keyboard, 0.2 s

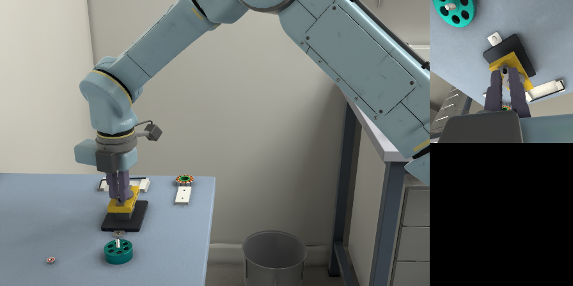R -169 432 780, 0 100 0, -93 0 38, 10. Base. Camera 502, 0 40 92, 100 1 0

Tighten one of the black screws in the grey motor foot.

> f3 w1 q24
